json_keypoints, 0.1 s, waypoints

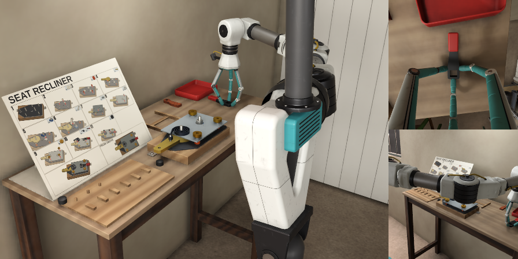R 550 -644 13, 0 -1 -100, -61 -79 1, 33, tips 0 -22 199, 20 12 199, -19 12 199. Base. Camera -307 791 708, 52 -73 -44, -81 -58 1
{"arm": {"points": [550.0, -643.0, 132.7, 565.6, -623.0, 12.5, 533.5, -665.0, 13.0], "thumb": [0.0, -22.3, 199.0], "index": [20.5, 12.2, 199.1], "middle": [-19.1, 11.6, 199.1]}, "base": [0.0, 0.0, 0.000]}

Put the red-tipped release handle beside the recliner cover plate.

{"arm": {"points": [549.4, -643.9, 138.9, 559.0, -630.5, 19.0, 539.9, -656.0, 18.9], "thumb": [0.0, -11.3, 195.7], "index": [5.6, 3.2, 194.5], "middle": [-6.6, 3.9, 195.3]}, "base": [0.0, 0.1, 0.000]}
